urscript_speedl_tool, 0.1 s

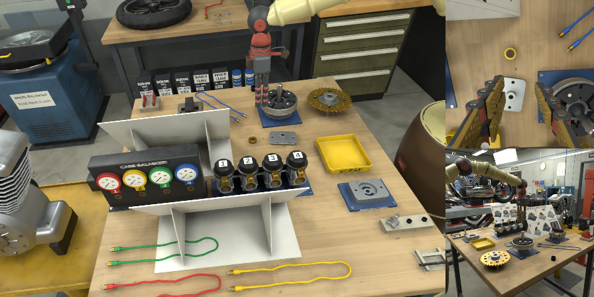R 89 615 901, 0 100 0, -8 0 100, 44. Base. Camera 810, -5 69 72, 100 8 0

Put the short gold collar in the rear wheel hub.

speedl(in_tool([0.086, -0.065, 0.200, 0.00, 0.00, 0.00]), a=5)
rq_move(171)
set_base([0.000, 0.000, 0.00])
